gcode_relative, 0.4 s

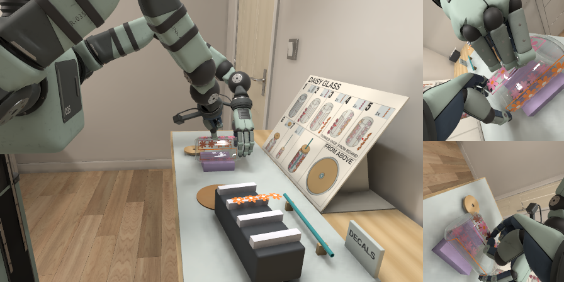R 485 86 96, 32 10 -94, 7 99 13, 0, tips 15 31 88, 16 46 89, 5 37 58, -8 34 52. L 556 84 63, 0 5 -100, 1 100 5, 59, tips 12 -4 105, 17 -77 105, 4 -75 105, -10 -72 102. Base. Camera 342 -687 356, 16 93 -32, 99 -16 3

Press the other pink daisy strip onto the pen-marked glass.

T1 G91 G1 X26.6 Y-1.7 Z0.9 A-0.7 B-10.8 C-1.3 S1.4
T1 M100 (thumb) 0.4 -1.0 0.4
T1 M100 (index) -0.2 2.7 1.2
T1 M100 (middle) 0.1 0.0 1.1
T1 M100 (ring) 0.0 1.2 0.8
T2 G91 G1 X0.0 Y0.0 Z0.0 A0.0 B0.0 C0.0 S44.2
